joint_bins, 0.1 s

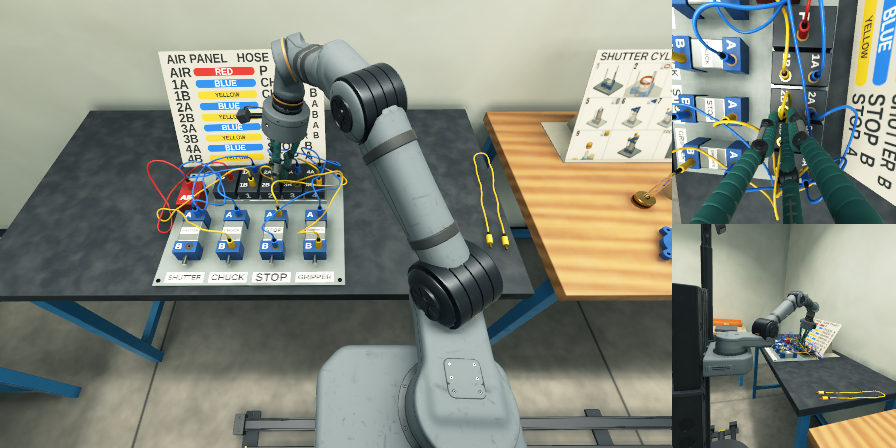R joints 2 -35 48 60 -9 82 49, 587 315 84, -8 23 -97, 71 70 11, 16. Torso joints 717. Base. Head 0 55. Camera 10 167 690, 58 0 -82, 0 -100 0

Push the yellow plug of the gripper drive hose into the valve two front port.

130 127 128 130 131 125 127 0 128 128 128 128 128 128
